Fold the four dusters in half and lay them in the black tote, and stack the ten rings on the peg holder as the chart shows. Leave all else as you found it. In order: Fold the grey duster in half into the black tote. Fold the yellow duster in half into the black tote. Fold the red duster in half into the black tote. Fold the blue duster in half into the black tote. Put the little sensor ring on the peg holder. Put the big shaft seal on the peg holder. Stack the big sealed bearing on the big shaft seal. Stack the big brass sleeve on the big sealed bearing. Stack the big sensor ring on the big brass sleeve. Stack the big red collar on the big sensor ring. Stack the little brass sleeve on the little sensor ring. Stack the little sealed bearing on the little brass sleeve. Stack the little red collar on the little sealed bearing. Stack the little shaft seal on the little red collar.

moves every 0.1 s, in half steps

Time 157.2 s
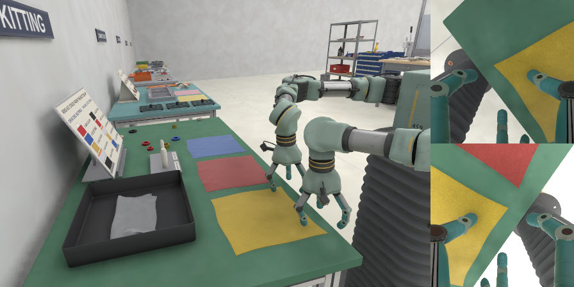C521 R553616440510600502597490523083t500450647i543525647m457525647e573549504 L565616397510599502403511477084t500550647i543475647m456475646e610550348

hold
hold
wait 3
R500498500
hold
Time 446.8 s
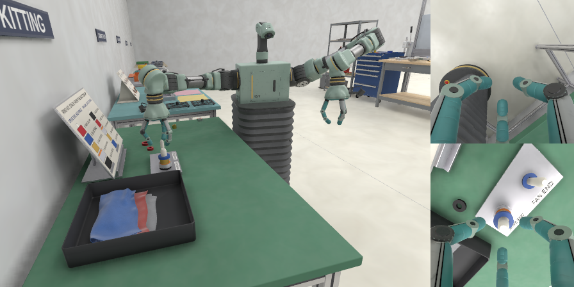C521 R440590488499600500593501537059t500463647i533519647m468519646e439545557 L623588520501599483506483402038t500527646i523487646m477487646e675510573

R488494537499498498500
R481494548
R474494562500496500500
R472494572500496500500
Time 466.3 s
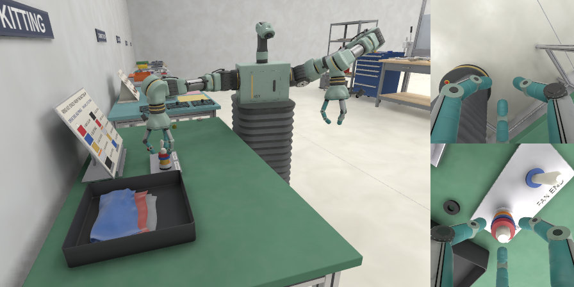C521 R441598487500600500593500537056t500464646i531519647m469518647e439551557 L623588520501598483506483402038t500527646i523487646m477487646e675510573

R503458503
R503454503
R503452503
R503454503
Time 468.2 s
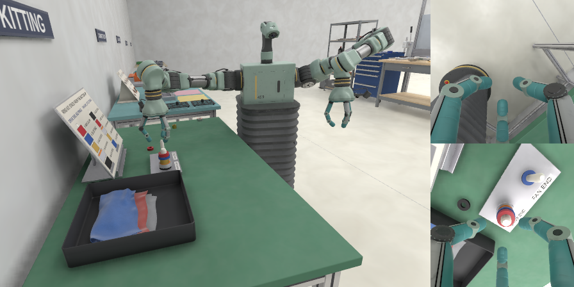C521 R439586486500600500595500531056t500464646i531519647m469518647e443543554 L623588507500598483500483402038t500527646i523487646m477487646e678510559

B538526465
B543529460
B547532456
B550534453
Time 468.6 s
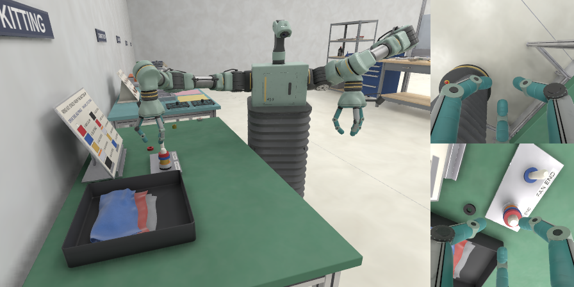C521 R436586483500600500598500519056t500464646i531519647m469518647e448543551 L620588482498598483488483402038t500527646i523487646m477487646e681510529

B553535450
B556537448
B557538447
B557538447
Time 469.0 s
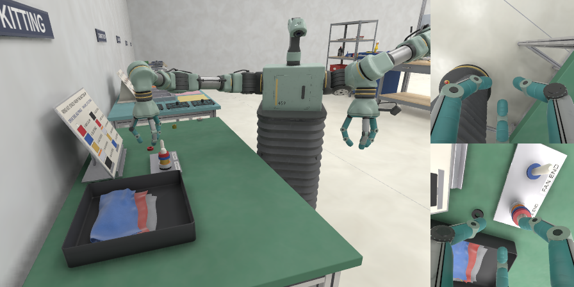C521 R431586481500600500600500504056t500464646i531519647m469518647e453543547 L613588451495599483473483405038t500527646i523487646m477487646e681510489

B557538448
B556537449
B553536451
B549534454
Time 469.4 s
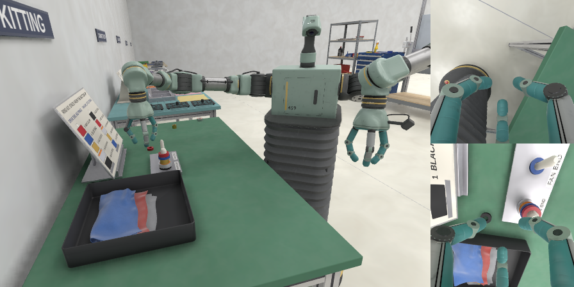C521 R427586479500600500599500489056t500464646i531519647m469518647e458543541 L602588421493599484459483410038t500527646i523487646m477487646e674510449

B546531457
B542528461
B536525466
B530521472
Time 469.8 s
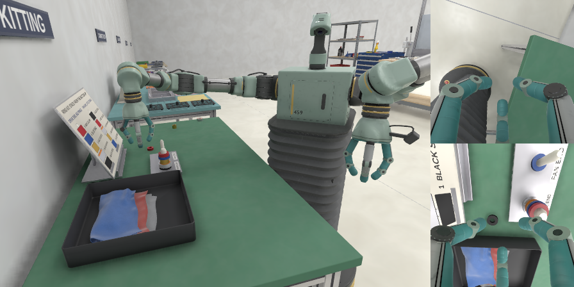C521 R423586478500600500597500478056t500464646i531519647m469518647e461543537 L591588401491599485449483415038t500527646i523487646m477487646e665510419

B524517477
B518513483
B511508489
hold
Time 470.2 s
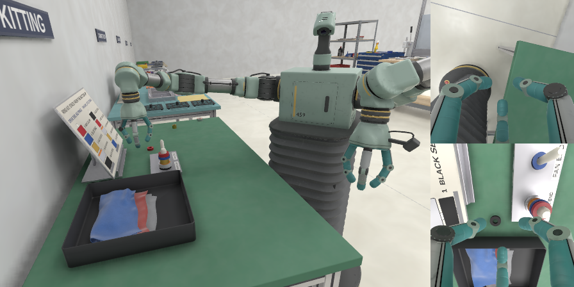C521 R421586478500600500596500473056t500464646i531519647m469518647e462543535 L586588394490599486446483418038t500527646i523487646m477487646e660510406

hold
hold
R501498513t500504500i495497499m504497500 B500500500
R500500521
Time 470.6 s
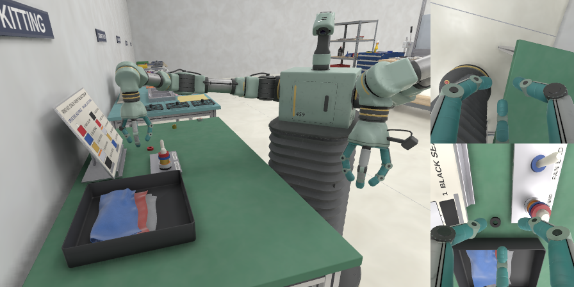C521 R421586480500600500596500473052t500466646i529517647m470517647e462543535 L586588395490598485446483418038t500527646i523487646m477487646e659510406

R499500538500502500500t500504501i495497500m504497500
R499498554t500501500i498498499m503499499
R498496574500502500500t500505499i493496498m507496498
R497498588500502500500t500502499i498499499m503499499
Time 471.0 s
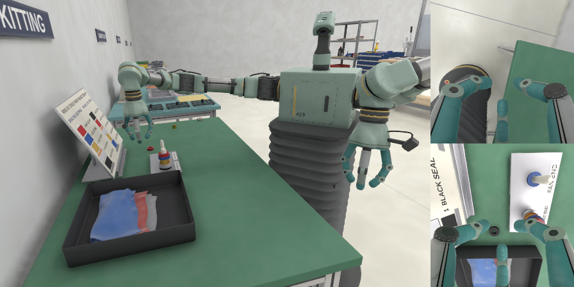C521 R420586490500600500596500472040t500471646i524514645m476514645e462544544 L586588394491599486446483418038t500527646i523487646m477487646e659510405

R495498595500504500500t500505499i495497499m505497499
R495500595t500499500i503502501m497502501
R495500592t500498501m497502501
R497500590500502500500
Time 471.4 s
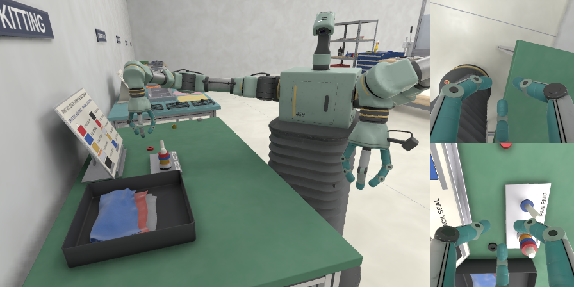C521 R419587508500600500596500471042t500470646i525515646m475515646e463545558 L586588395490598486446483418038t500527646i523487646m477487646e659510405

R497498590500504500500
R496498593
R498500592502504499500
R499502594502504499500
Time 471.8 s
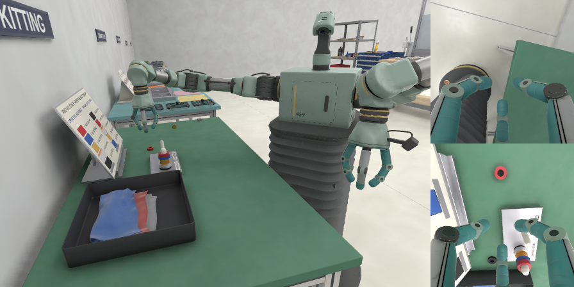C521 R418587525500600500595500468044t500470647i526515646m474515646e466547571 L586588395490598486446483418038t500527646i523487646m477487646e659510405

R502502591500504500500
R502502591500504500500
R502502591500504500500
R502504591500506500500
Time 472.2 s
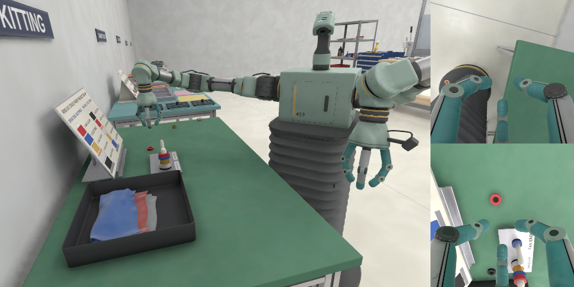C521 R418588542500600499594500466044t500470647i526515646m474515646e470550583 L586588395490598486446483418038t500527646i523487646m477487646e659510405

R502504591
R502504591500504500500
R502502591500504500500
R502504591503506500500
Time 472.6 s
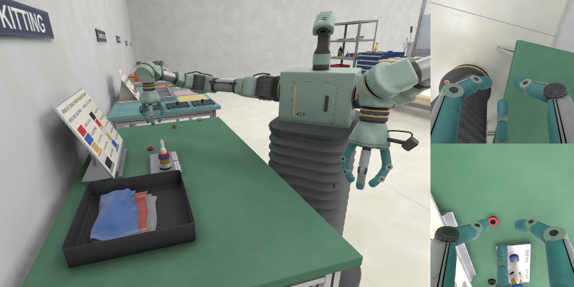C521 R417590559500600499593499463044t500470647i526515646m474515646e475552592 L586588395490598486446483418038t500527646i523487646m477487646e659510405

R504504592
R508506591500504500500
R511506591500504500500e530500540 Le496502498
R514506592500506500500e531494542
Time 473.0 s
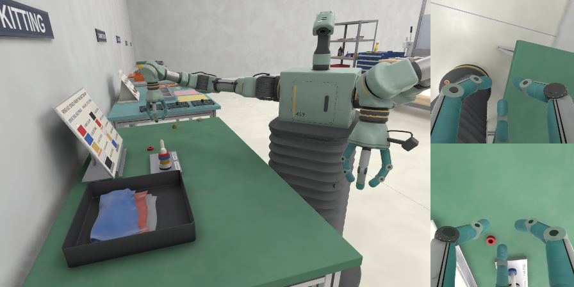C521 R418592576500600499592499460044t500470647i526515646m474515646e480554599 L586588395491598486446483418038t500527646i523487646m477487646e659510405

R518508591501506502500e535486544 Le496498498
R521508591500506500500e538486541
R522510592500506500500e540480540
R522508592500506500500e540480537
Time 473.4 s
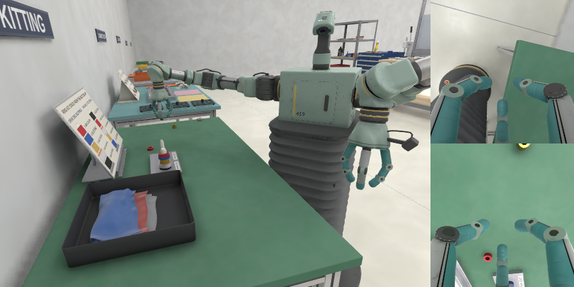C521 R422594593501600499590499457044t500470647i526515646m474515646e487551608 L586588395491598486446483418038t500527646i523487646m477487646e659510405

R522510592
R522508589501504502500
R521510585501506502500
R521512579500506500500
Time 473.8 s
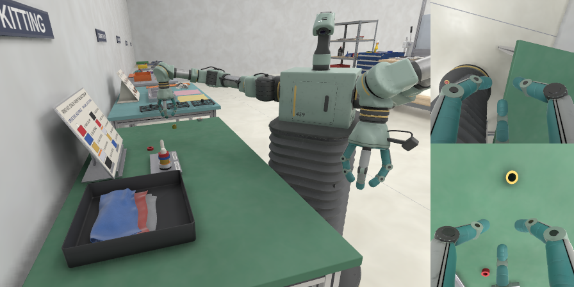C521 R425596609500600500589500454044t500470647i526515646m474515646e494549614 L586588395490598486446483418038t500527646i523487646m477487646e659510405

R519514571
R518516564500504500500
R516518555
R514518549501504502500e507516508
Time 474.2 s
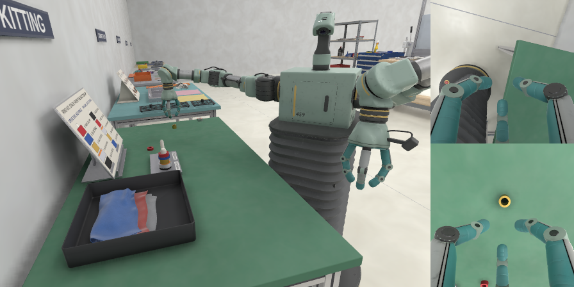C521 R428600621500600499587499451044t500470647i526515646m474515646e497550616 L586588395490598486446483418038t500527646i523487646m477487646e659510405

R513518542
R512520535500504500500
R511520528
R507520520
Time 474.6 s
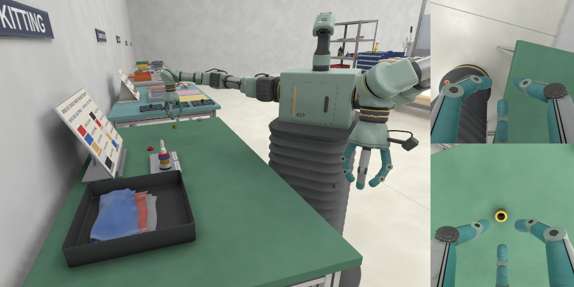C521 R430604627500600499586499450044t500470647i526515646m474515646e499552617 L586588395491598486446483418038t500527646i523487646m477487646e659511405

R506516513
R505514509
R504510505
R503506503
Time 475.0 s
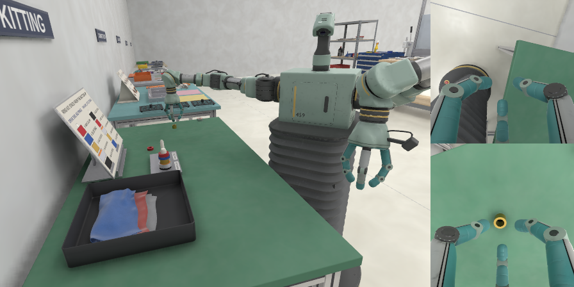C521 R430607628500600499586499450044t500470647i526515646m474515646e499554618 L586588395491598486446483418038t500527646i523487646m477487646e659511405

hold
R503498500
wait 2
R503500500
R503504500
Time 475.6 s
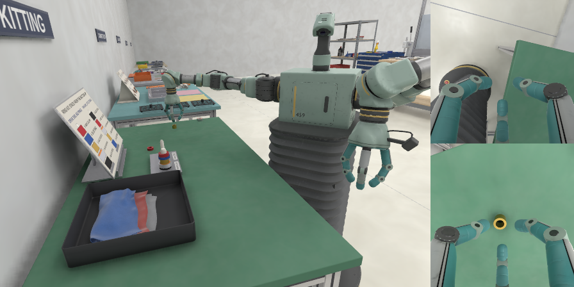C521 R430608629500600500586499450044t500470647i526515646m474515646e499554618 L586588395491598486446483418038t500527646i523487646m477487646e659511405

R500508500
R500510500
R500516500
R500518500501500502500
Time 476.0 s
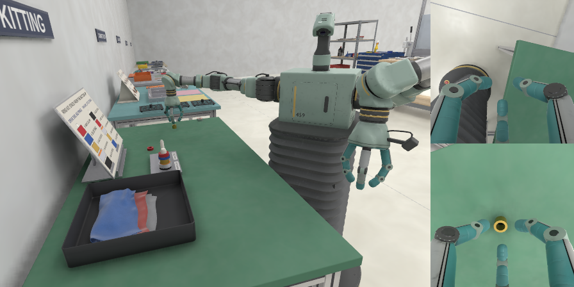C521 R430611629500600500586499450044t500470647i526515646m474515646e499556618 L586588395491598486446483418038t500527646i523487646m477487646e659511405

R500520500
R500520500
R500520500
R498516501
